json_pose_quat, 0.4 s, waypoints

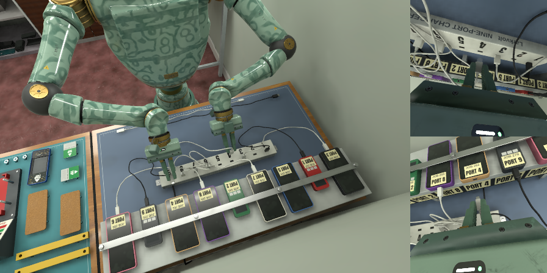R 553 -103 125, 71 -1 -70, -1 -100 0, 11. L 507 136 94, 70 0 -71, 0 100 1, 15. Base. Camera 805 -52 832, -45 13 -88, 30 95 -1
{"right": {"position": [0.553, -0.103, 0.125], "rotation": [0.003, 0.922, -0.003, 0.387], "gripper": 0.011}, "left": {"position": [0.507, 0.136, 0.094], "rotation": [0.380, 0.003, 0.925, 0.002], "gripper": 0.015}, "base": [0.000, 0.000, 0.000]}

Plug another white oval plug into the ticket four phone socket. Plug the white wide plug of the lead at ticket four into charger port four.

{"right": {"position": [0.575, -0.104, 0.128], "rotation": [0.003, 0.922, -0.004, 0.386], "gripper": 0.000}, "left": {"position": [0.517, 0.136, 0.081], "rotation": [0.379, 0.004, 0.925, 0.003], "gripper": 0.000}}
